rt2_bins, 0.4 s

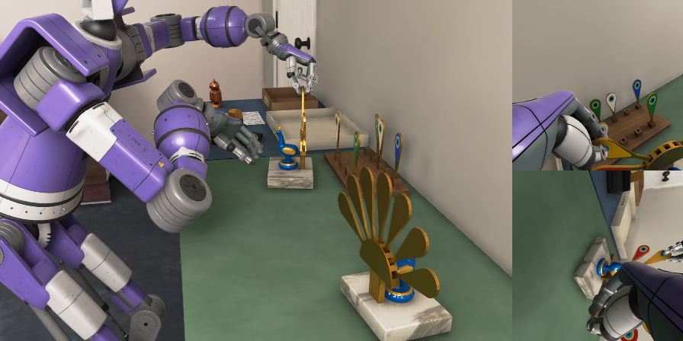R 390 88 929, 72 -28 -64, 24 96 -16, 4, tips 15 37 124, 21 56 125, 4 56 125, -12 57 122. L 505 363 1030, 10 -35 -93, -100 -4 -9, 0, tips 16 -39 124, 24 -54 125, 7 -53 125, -10 -44 55. Base. Camera 542 -1119 1371, -11 93 -36, 99 11 -2

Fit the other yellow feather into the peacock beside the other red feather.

0 128 128 128 128 128 128 243 128 128 128 128 128 128 128 128 128 128 128 128 128 126 126 128 128 128 255 128 128 128 128 128 128 128 128 128 128 128 128 128 128 128
